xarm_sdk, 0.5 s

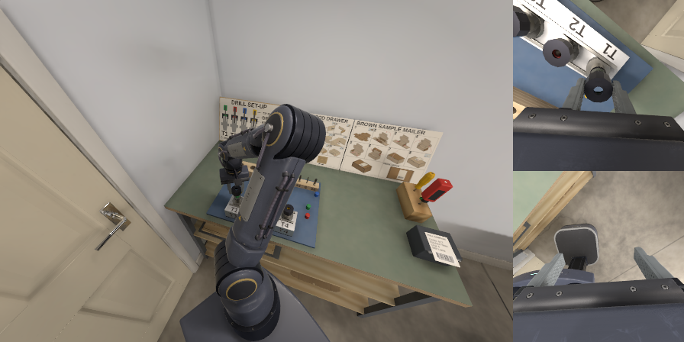R 391 -279 1196, 0 0 -100, 0 -100 0, 110. L 229 495 1012, 0 0 -100, -91 42 0, 41. Base. Head 54 45. Camera 21 65 1597, 42 57 -71, 80 -59 0
right.set_servo_cartesian([391.4, -278.8, 1196.4, -179.9, 0.1, 0.0])
right.set_gripper_position(850)
left.set_servo_cartesian([228.6, 495.5, 1012.0, 179.8, 0.1, -115.1])
left.set_gripper_position(319)
base.move(0.0, 0.0, 0.0)
head.move(53.5, 44.9)

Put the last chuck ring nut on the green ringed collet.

right.set_servo_cartesian([391.0, -278.4, 1196.6, -179.9, 0.1, 0.0])
left.set_servo_cartesian([227.8, 495.2, 1000.7, 180.3, 0.0, -114.3])
left.set_gripper_position(241)
head.move(53.4, 44.9)
